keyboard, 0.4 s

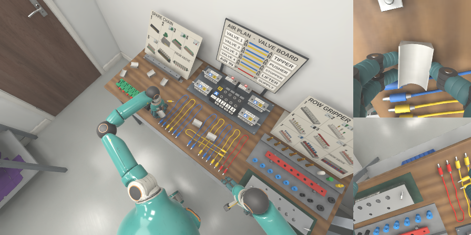R 206 817 -48, 0 100 0, -51 0 86, 126, tips 0 -75 146, 12 74 147, -12 74 147. L -162 1019 426, 3 100 -9, 81 3 59, 32, tips 0 27 145, 12 -21 146, -12 -22 146. Base. Camera 1905, -5 93 36, 100 6 0

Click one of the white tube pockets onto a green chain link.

L> a4 r35 w3 e3 x14
